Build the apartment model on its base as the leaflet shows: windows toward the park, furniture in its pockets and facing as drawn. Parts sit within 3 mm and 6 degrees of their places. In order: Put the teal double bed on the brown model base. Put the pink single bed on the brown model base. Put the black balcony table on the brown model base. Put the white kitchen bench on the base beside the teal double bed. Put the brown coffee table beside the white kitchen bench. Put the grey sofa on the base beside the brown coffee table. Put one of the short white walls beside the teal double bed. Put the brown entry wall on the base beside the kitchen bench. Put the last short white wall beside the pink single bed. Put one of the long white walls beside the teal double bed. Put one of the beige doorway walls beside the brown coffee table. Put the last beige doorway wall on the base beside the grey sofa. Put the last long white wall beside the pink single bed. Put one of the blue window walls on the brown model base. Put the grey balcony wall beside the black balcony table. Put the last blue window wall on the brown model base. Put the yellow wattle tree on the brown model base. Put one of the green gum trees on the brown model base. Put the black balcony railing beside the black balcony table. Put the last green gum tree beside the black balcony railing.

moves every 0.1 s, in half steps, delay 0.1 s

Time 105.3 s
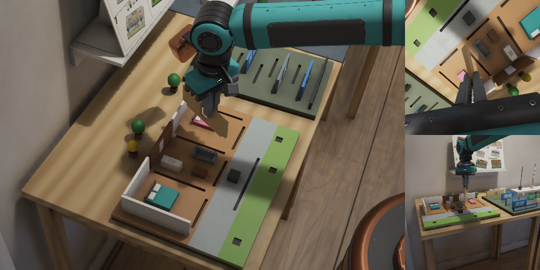C548 R519736469503600498427500432005

R475484394498452499500
R475490394498452499500
R475502397498454499500
R475520403497456500500
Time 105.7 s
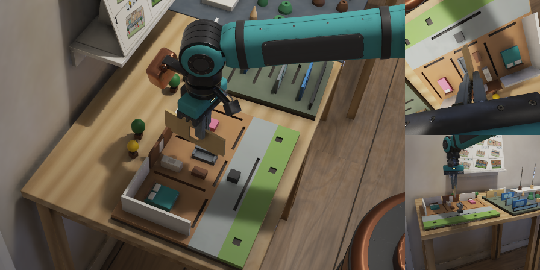C548 R515734451504600498449501414005

R483550430497468500500
R491574461
R499576486
R501562498
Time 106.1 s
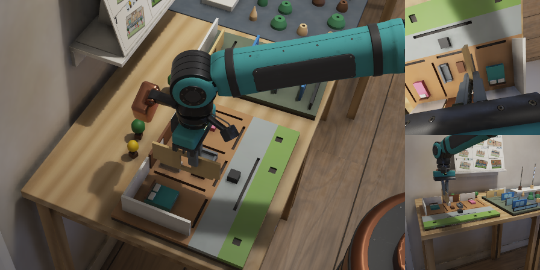C548 R512745442505600498461500408005

R503534500
hold
hold
hold
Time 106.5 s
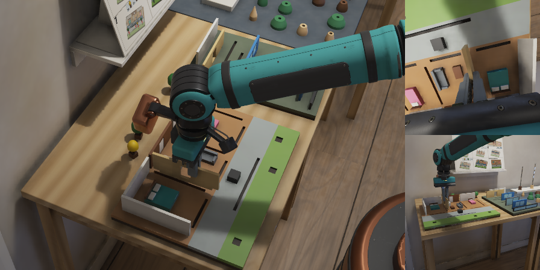C548 R512749441505600498461500408005

hold
hold
R502498501
R502498504
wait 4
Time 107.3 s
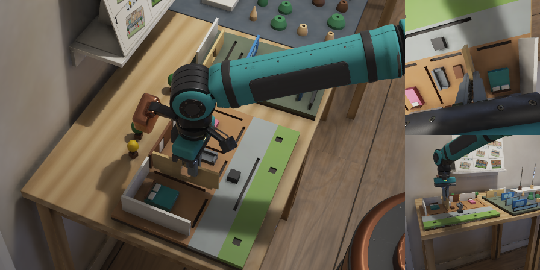C548 R512749442505600498461500408005

R498504499
R496510502
R494516500
R495514503
R495510503
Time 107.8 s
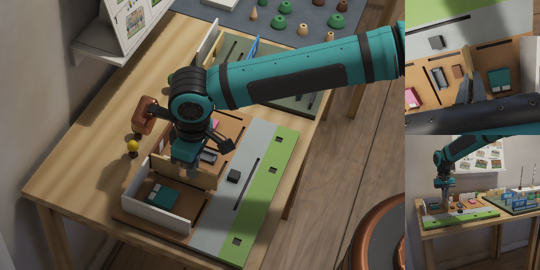C548 R511752442504600498461500408005

R490504505
R488500505
R488498505
R493502505502498504500
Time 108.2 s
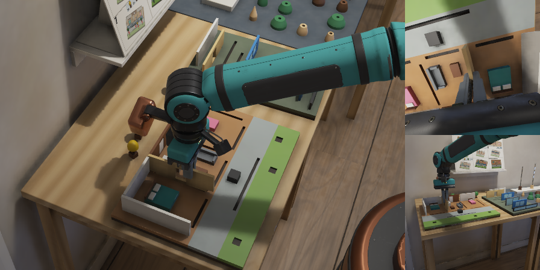C548 R509753443505600498461500408005

R499506502503498508500
R503510500503500508500
R503512500503500508500
R503510500
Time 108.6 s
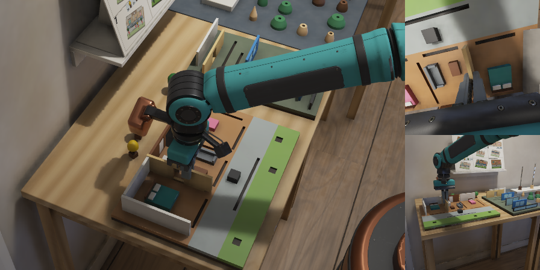C548 R509754443501600500462500408005

hold
hold
hold
R503502500500500500515
R503502500500500500513
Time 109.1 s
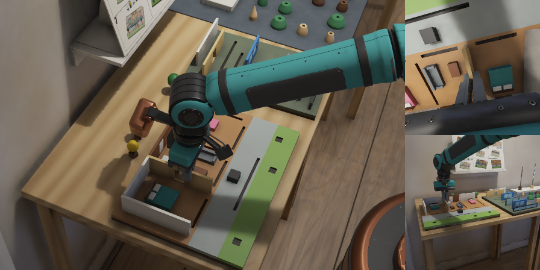C548 R509755443500600500462500408008

hold
R500496500
R500484500
R500464500
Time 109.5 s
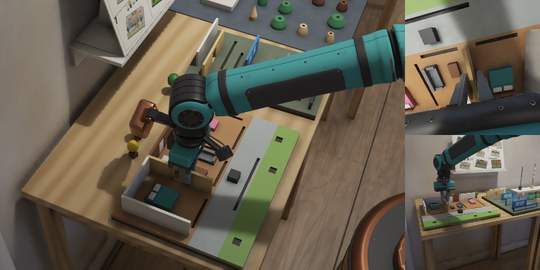C548 R509755443500600500462500408018

R503440508500504500500
R506422524500512500500
R510430550500522500500
R512454579500534500500
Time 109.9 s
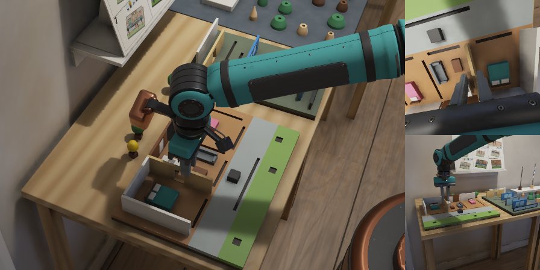C548 R509746445500600500458500409018

R515482600500542500500
R516498608500546500500
R516502611500548500500
R517502612502548501500
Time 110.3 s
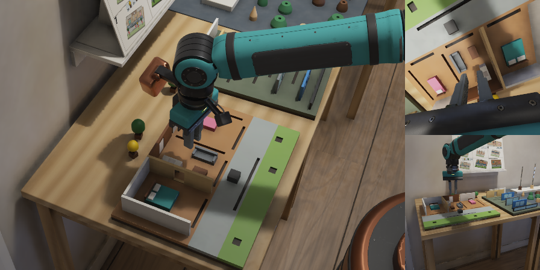C548 R511743461500600499438499422018

R517502612503550500500
R519502611503548500500
R517504609501548498500
R517504609500548500500
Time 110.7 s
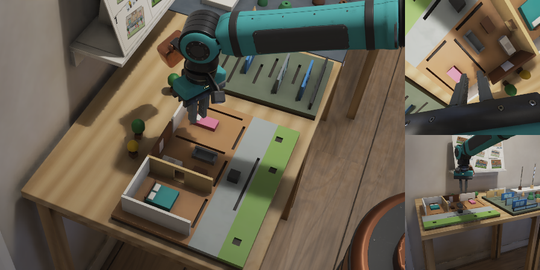C548 R514743480500600500418500443018

R516502611500548500500
R516502611502548501500
R517502609503548500500
R517504609501548498500
